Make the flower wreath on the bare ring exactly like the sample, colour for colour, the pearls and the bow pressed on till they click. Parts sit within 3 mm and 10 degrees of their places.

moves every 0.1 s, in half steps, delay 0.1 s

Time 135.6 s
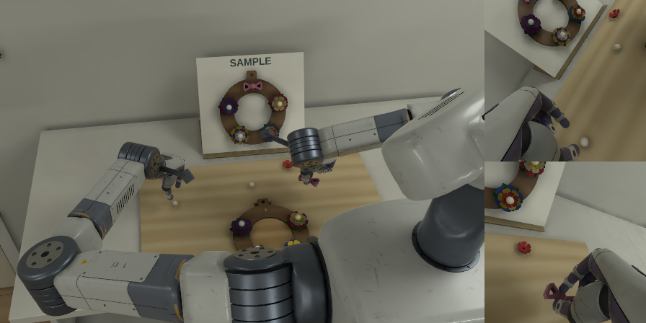C545 R545729463500600500543500590001t515536625i516560626m507545566r490542559l478540554e613656438 L463735455499600500465500406014t515474625i515433625m507456574r490460566l479461560e432674355

R436506467500460500500
R437508468500460500500
R437510468501462502500
R440512469501462502500
R445516470500460500500
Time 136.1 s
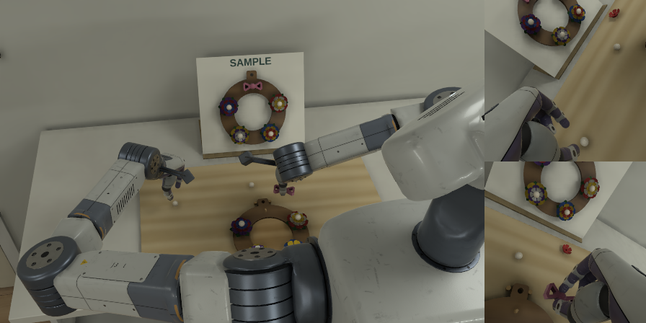C545 R529731454500600500510500600001t515536625i516560626m507545566r490542559l478540554e605656437 L463735455499600500465500406014t515474625i515433625m507456574r490460566l479461560e432674355

R453520474500462500500
R467522481498466501500t502507498e496514498
R480522489498470501500
R492514496501482502500
R497504499501492502500
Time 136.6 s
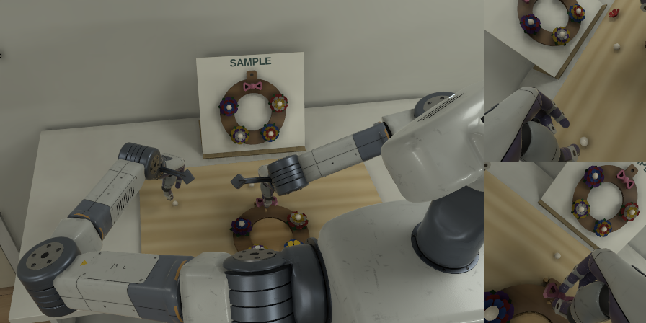C545 R521736450500600500482500598001t516536625i516560626m507545566r490542559l478540554e603658436 L463735455499600500465500406014t515474625i515433625m507456574r490460566l479461560e432674355

R500500500
L500500500
hold
R500504500 L500506500
R501512497500498500500 L500518500
R501520497 L501532497
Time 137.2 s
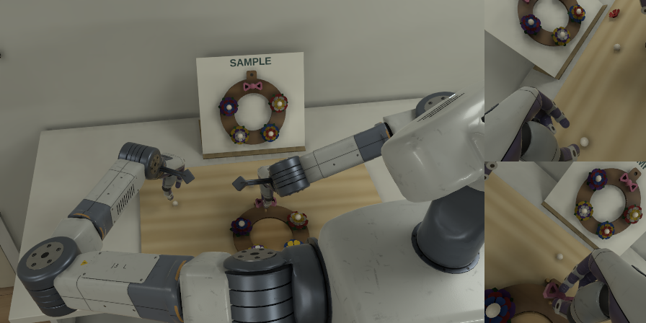C545 R521737450500600500481500598001t516536625i516560626m507545566r490542559l478540554e603659436 L463735455499600500465500406014t515474625i515433625m507456574r490460566l479461560e433674355

R499520498 L502538499
R500520500 L500538500
R500518500 L500532500
R500516500 L500524500
L500516500
